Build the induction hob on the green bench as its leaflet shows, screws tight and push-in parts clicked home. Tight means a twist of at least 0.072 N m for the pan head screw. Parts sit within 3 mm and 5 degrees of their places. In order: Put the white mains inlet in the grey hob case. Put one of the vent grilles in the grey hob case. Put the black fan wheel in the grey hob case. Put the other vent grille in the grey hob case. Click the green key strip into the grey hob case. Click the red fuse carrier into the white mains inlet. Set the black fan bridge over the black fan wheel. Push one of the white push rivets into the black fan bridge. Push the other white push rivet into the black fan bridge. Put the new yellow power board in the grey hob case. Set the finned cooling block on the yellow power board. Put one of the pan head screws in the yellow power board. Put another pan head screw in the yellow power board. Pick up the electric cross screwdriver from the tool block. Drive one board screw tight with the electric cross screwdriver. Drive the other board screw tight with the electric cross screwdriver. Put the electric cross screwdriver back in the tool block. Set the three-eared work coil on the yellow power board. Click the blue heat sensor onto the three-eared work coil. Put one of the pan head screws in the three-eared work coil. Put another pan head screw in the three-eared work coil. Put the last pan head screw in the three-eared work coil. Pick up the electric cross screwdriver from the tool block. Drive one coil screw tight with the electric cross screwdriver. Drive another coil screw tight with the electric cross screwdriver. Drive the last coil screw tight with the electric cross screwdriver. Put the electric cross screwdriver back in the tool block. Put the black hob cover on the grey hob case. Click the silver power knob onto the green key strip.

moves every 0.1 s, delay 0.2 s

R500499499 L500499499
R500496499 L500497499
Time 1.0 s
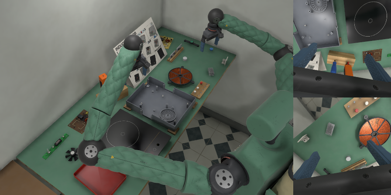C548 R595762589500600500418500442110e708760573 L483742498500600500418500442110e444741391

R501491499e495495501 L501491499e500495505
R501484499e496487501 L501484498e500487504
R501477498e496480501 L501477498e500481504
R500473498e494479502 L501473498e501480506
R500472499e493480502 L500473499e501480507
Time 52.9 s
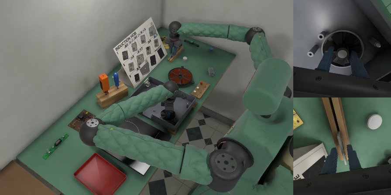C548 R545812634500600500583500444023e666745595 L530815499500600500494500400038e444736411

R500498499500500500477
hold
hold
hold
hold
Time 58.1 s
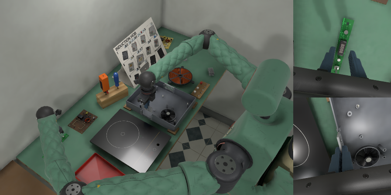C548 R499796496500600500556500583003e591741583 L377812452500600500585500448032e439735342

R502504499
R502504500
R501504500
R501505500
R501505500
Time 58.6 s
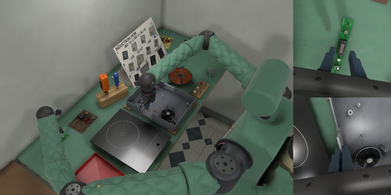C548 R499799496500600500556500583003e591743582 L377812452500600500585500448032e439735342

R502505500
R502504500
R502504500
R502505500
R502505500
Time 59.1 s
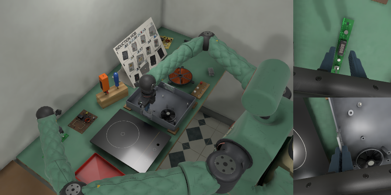C548 R499802496500600501556500583003e591744582 L377812452500600500585500448032e439735342

R502505500
R502505499
R502505499
R502505500
R502505500
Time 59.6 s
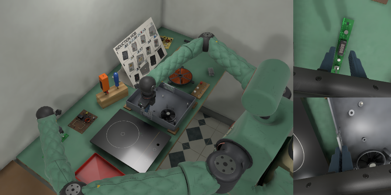C548 R499805496500600501556500583003e591746582 L377812452500600500585500448032e439735342

R501505500
R501505500
R501505500
R502504500
R502504500
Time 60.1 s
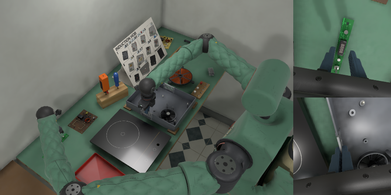C548 R499808496500600500556500583003e591748582 L377812452500600500585500448032e439735342

R502504500
R502504500
hold
R501502500500500500500
hold
hold
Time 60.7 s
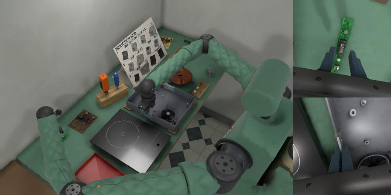C548 R499810496500600500556500583003e591749582 L377812452500600500585500448032e439735342

R502500500 L501503501
R502499500500500500514 L501508501500501500500
R502499500500500500511 L501512500
L501511500
R501498500 L502511500
L502509500
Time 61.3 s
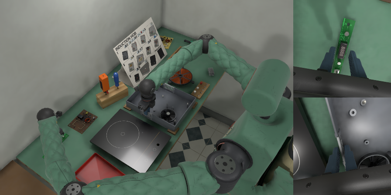C548 R499810496500600500556500583014e591749582 L377817452500600500585500447032e439737342

L502506500
hold
hold
L501498500500500500468
hold
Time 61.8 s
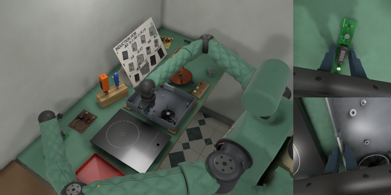C548 R499809496500600500556500583014e591749582 L377820452500600500585500447032e439738343

hold
hold
hold
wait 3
R502488500 L503486500500501500500
R503476500 L508475502500504500500
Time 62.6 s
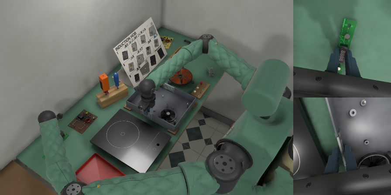C548 R499809496500600500556500583014e591749582 L377820452501600500585500447015e439739343

R508465505 L524467506500509501500
R517463511500500500505 L542469509500515500500
R532467523e533483515 L556473513500521500500e500492498
R545478532500500500504e550488519 L563479515499525500500e500491503
R553487538e561496520 L566484517499529500500
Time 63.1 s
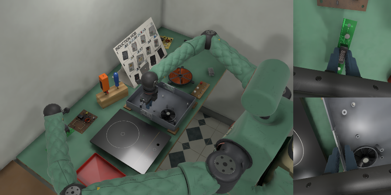C548 R506795501500600500556500583019e599741586 L391807455500600501572501431015e440734339

R554493539e564499517 L566486516500531499500
R553496538 L564488516500533499500
R554499538500500499503 L565490515500536499500
R555500539 L567490516500538499500
R555501540500500500505 L567490516500539499500
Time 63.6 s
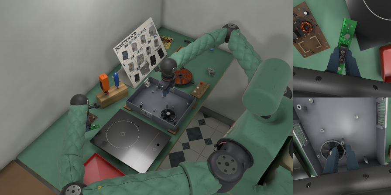C548 R532791521500600500556500583018e634739595 L424801464499600500525500403015e440730339

R554502539e573501498 L566491517499540500500
R554503539e574500494 L566491517500542500500
R552504538e571501490 L565491516500541499500
R553505538500500499504e571501486 L565492515500542499500
R552507537e568501482 L565493515500542500500e497497538
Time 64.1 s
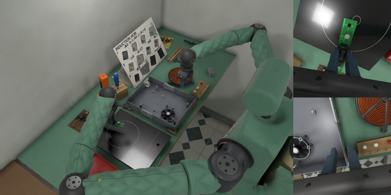C548 R560793542499600500555500583023e675739594 L458796473500600500454500411015e438728348

R551509537 L565492515500541500500e498496543
R549516535 L565493515500541499500e499496546
R544522531 L564494515500540499500e500497547
R529524520 L564494515500538499500
R514523509 L564495515500536500500
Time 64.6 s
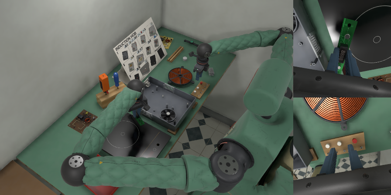C548 R585801561500600500556500583027e709740582 L491793482500600500406500466015e437725368

R503517502 L563497515500534500500
R501511500 L565499514500533499500e509499560
R500504498 L564499514500530499500
L564501514500528500500
L562509514501524500500
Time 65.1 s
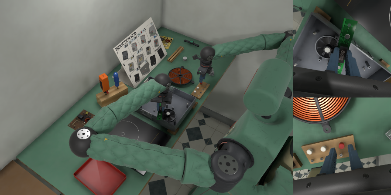C548 R589809564500600500556500583027e713741581 L525792491500600500403500526015e441724398

L555515512501520499500e520512556
L537521507500514499500
L518522503500508500500
L506518500
L501512499501501500500
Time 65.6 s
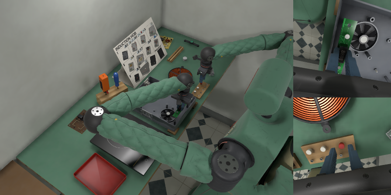C548 R589809564500600500556500583027e712741581 L548802497500600499417500555015e448729422

hold
hold
hold
L500499499
hold
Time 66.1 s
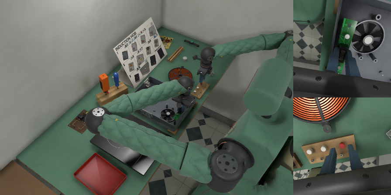C548 R589809564500600500556500583027e713741581 L548804497500600500417500556015e448731423

R500498499 L500499498
hold
R499498498 L499499497
L499499497
L499499497
hold
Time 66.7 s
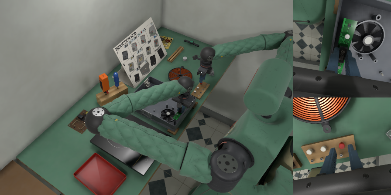C548 R588809563500600500556500583027e712741581 L548805496500600500417500556015e448731422

L500499499
hold
L500501499
L500503499500499500500
L500504499
L500504499
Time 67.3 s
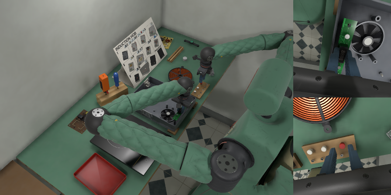C548 R588809563500600500556500583027e712741581 L548805496500600500417500556015e448732422

L500505498
L500505498
L500505498
L500505499
L500505499
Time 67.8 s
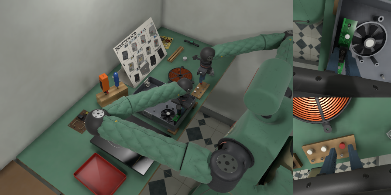C548 R588809563500600500556500583027e712741581 L548808496500600500417500555015e448734422

L500505499
L500505499
L500507499
hold
hold
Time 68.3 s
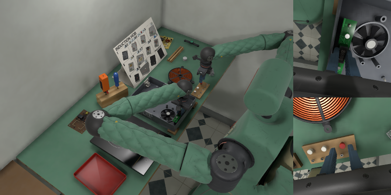C548 R588809563500600500556500583027e712741581 L548810496500600500417500555015e448735422

R499503500 L500503499
R499508500 L500500499500500500514
R500509500 L500499499500500500506
R501507499
R501506498 L500498498
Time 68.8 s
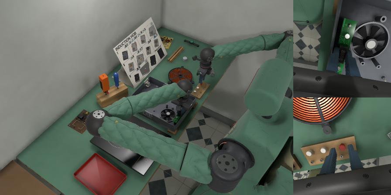C548 R588812564500600500556500583027e712742581 L548810496500600500417500555018e448735422

R500505498
R500503498
hold
hold
R500498499500500500473
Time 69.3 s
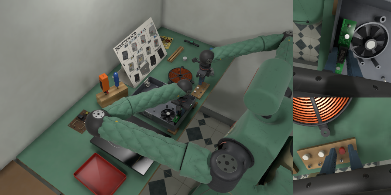C548 R588815564500600500556500583027e712742581 L548810496500600500417500555021e448735422

hold
hold
hold
hold
hold
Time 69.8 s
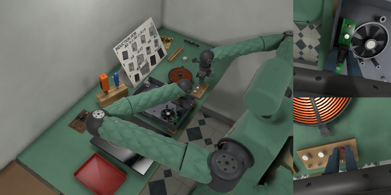C548 R588815564500600500556500583014e712742581 L548810496500600500417500555021e448735422

hold
hold
L501499499
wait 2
L500498499
hold
R500496498 L500497499
R500486498 L500488499
R497475499 L499476499500499500505
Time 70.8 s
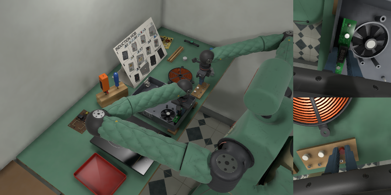C548 R588814564500600500556500583014e712742581 L548809496500600500417500555021e448735422

R483465499 L492465501500493500500e498478493
R466463497e462495519 L481460504500487500500
R449466496 L465459510500478500500
R439473497 L452462513500471500505
R436480496 L446467515500465500500
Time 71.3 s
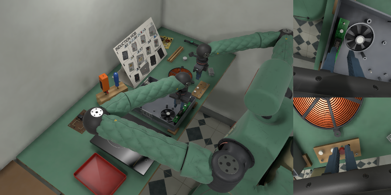C548 R573798563500600500555500583014e699740587 L538791499500600500406500534031e446724416

R436483496 L445468515500461500505
R437484496e430497514 L446469516500458500500e495486478
R436486496e430496511 L446470516500455501505e496484480
R434487496 L445470515500453501500e498485484
R435491496 L446473514500453501505e499489488
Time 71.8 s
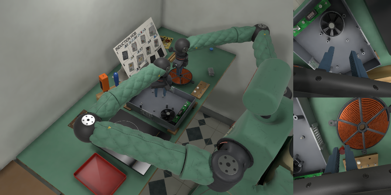C548 R539791561501600500556500583014e663738595 L509776508500600499408500462041e443715402

R433493496 L445472516501452500500e500488490
R433499496 L445473516501452500505e501487493
R442509496 L446474515500453501500
R453519497 L446473515500453501505
R472526498 L445475516500454501500
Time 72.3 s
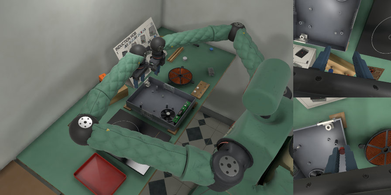C548 R509791559501600499556500583014e630738595 L483764515501600500461500408051e443707395

R488527499 L442476517500455501504e504492508
R498521500 L441479517500459501500e505492512
R501512500 L441483517500462501503e505496516
R501505499 L444493516501469501500e504503520
L449504514501475501500e503508521
